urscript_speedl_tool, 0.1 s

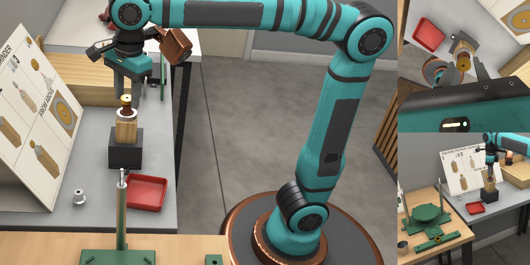R -110 533 862, 0 100 0, -78 0 63, 43. Camera 724, 7 58 81, 99 -12 0

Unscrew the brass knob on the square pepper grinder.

speedl(in_tool([0.004, -0.001, 0.000, 0.00, 0.00, 0.00]), a=5)
rq_move(247)
